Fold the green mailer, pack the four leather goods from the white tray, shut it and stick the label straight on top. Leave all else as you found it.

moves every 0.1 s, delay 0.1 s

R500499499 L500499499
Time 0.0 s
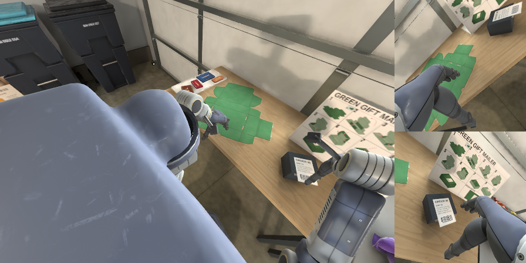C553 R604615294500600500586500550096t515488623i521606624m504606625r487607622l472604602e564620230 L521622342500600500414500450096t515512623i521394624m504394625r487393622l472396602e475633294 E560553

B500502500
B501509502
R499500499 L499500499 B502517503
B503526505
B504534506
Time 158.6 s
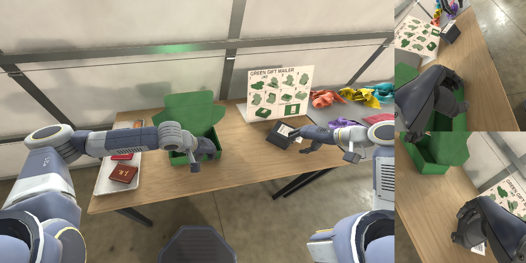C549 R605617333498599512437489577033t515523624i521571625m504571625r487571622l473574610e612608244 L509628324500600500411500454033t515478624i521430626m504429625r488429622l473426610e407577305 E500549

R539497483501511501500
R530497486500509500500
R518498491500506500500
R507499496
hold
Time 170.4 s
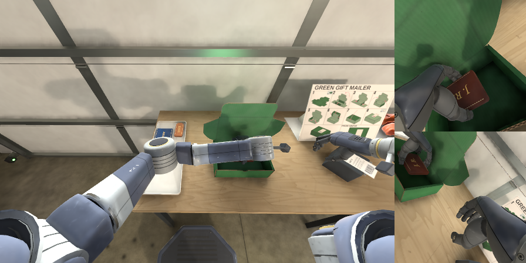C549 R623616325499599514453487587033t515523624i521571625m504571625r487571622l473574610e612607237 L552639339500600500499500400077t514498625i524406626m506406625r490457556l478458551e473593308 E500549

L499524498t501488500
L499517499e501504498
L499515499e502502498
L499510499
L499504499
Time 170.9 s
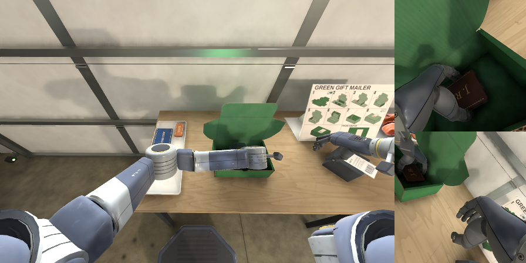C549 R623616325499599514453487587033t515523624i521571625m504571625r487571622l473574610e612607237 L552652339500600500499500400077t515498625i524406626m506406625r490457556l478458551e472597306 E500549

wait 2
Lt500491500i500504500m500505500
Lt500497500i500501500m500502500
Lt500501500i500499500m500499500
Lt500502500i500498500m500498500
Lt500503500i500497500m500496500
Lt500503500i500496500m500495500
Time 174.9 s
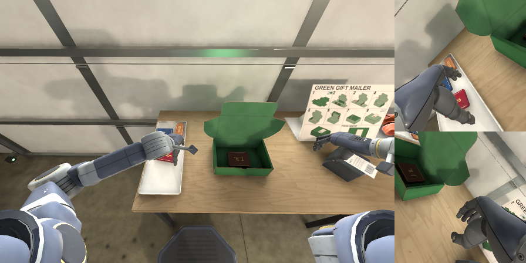C549 R624616325499599514453487587033t515523624i521571625m504571625r487571622l473574610e612607237 L477634338500600500485500401092t515507624i524400626m506399626r490460566l478461560e400600286 E500549

L466512514500502500500e482497476
L476508509e488497484
L487504504
L496501501501500500500
hold
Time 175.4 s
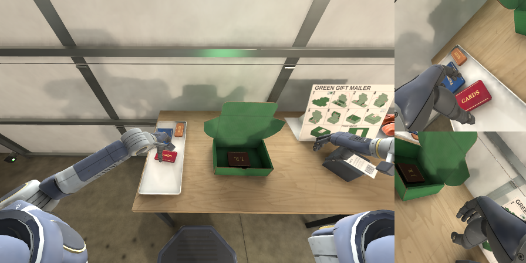C549 R624616325499599514453487587033t515523624i521571625m504571625r487571622l473574610e612607237 L461640344500600500481500402092t515507624i524400626m506399626r490460566l478461560e391599274 E500549

hold
hold
hold
L500503499t500491500i500508500m500508500
L500507500t500497501i500501500m500501500
L499508500t500493501i500502500m500502500r500500499l501499499
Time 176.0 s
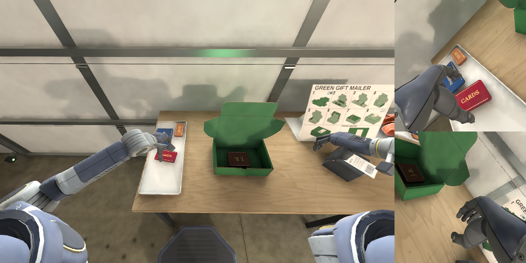C549 R624616325499599514453487587033t515523624i521571625m504571625r487571622l473574610e612607237 L461641344500600500481500402083t515502625i524404626m506403626r490460566l478461560e391599274 E500549

L500508499t500497500i500503500m500504500r500501500l501500500
L500508499t500499499i500504500m500504500r500501500
L500508499t500500499i500503500m500504500r500500501
L499508499t500498500i500503500m500504500
L499508499
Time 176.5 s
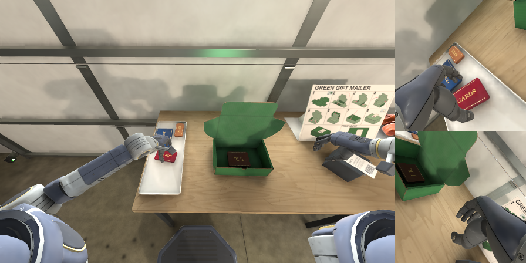C549 R624616325499599514453487587033t515523624i521571625m504571625r487571622l473574610e612607237 L462646344500600500481500402077t515499624i524407626m506407626r490460566l479461560e392602273 E500549

L500509499t500499500i500499500m500500499
L500510499t500496500i499500500m500501500r500500499
L500511499t500499500i500502500
L500510499501500500500t500499500i500501500m500502500
L500506499t500495500i500503500m500505500r500500498l500499498
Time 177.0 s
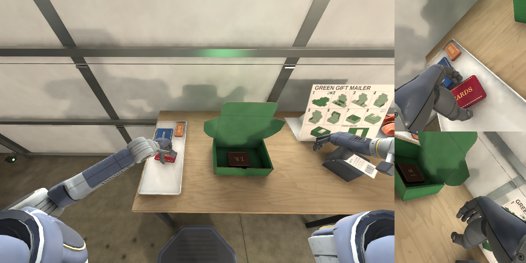C549 R624616325499599514453487587033t515523624i521571625m504571625r487571622l473574610e612607237 L462651344500600500482500402071t515496625i524409626m506410625r490460566l479461560e393604271 E500549

Lt500500499i500499500m500501500r500500501l500499500
Lt500495500i500502500m500502500r500500499l500500499
Lt501490500i500504500m500503500r500500497l500500498
Li500505500m500505500r500500497
Lt501488500i500505500m500506500r500500497l501499497
Lt501489499i500505499m500506499r500500497
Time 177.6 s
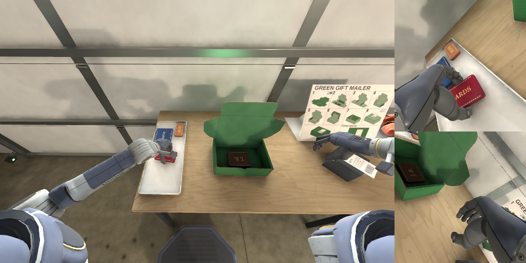C549 R624616326499599514453487587033t515523624i521571625m504571625r487571622l473574610e612607238 L462652345500600501481501402062t515491624i524413626m506415625r490460563l479461557e393605271 E500549

Lt500489499i500505499m500506499l501499498
Lt500488499i500505500m500507499r500500497l500500498
Li500505500m500508499l500500498
Lt500487499r500499497l500500498
L499499500l500499498
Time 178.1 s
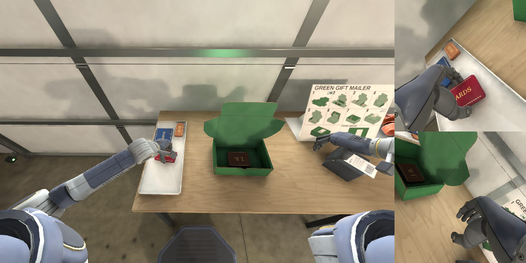C549 R624616326499599514453487587033t515523624i521571625m504571625r487571622l473574610e612607237 L462652345500600501481501402058t515490624i524417625m506417625r490460559l479460553e393605271 E500549

L499491500e496494503
L500480499e495490507
L507472495r499499499l500499499e499491511
L516470491500499500500e504495516
L529473486500498500500e513498525
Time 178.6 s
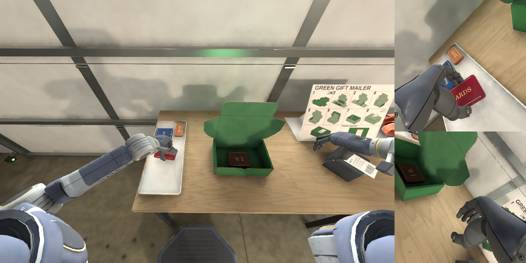C549 R624616325499599514453487587033t515523624i521571625m504571625r487571622l473574610e613607237 L464643343500600501482501402057t515489624i524417625m506417625r490459557l478458551e393602273 E500549

L539477482500497500500t501487499r500498499e522501532
L544479480500497500500e530502537
L545481479500497500500e536501539
L546485479500497500500e542500538
L547489481500497500500e548500535
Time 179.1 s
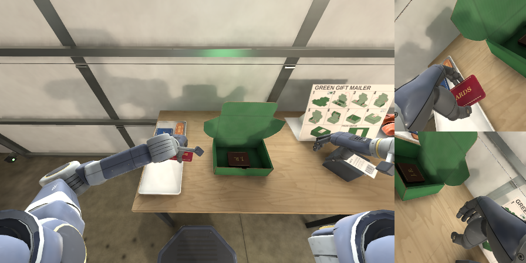C549 R624616325499599514453487587033t515523624i521571625m504571625r487571622l473574610e612607237 L486631334500600501487501401057t515489624i524417625m506417625r490457556l478458551e405602291 E500549

L548493482499497500500e553499531
L550496484499497500500e556498526
L551498489500497500500e557496521
L552499493500497500500e556494516
L552499497500497499500e555491511
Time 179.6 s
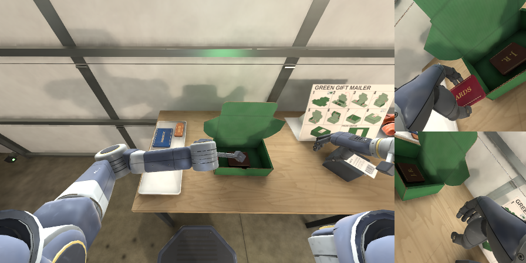C549 R624616325499599514453487587033t515523624i521571625m504571625r487571622l473574610e612607237 L514628326500600500494500400057t515489624i524417625m506417625r490457556l478458551e434601307 E500549

L552499501500497499500
L551500505500498500500
L549501508500498500500
L541503516e537486499
L533505523501499499500e527487499
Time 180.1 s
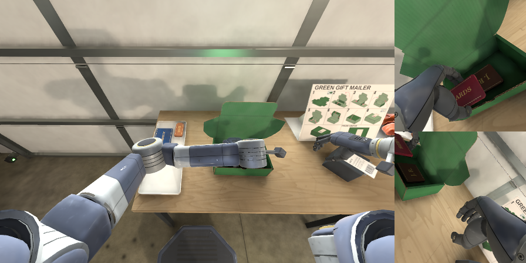C549 R624616325499599514453487587033t515523624i521571625m504571625r487571622l473574610e612607237 L542629329499600499499499400057t515489624i524417625m506417625r490457556l478458551e463595310 E500549

L524505524e520490498
L516504519
L508502511
hold
hold
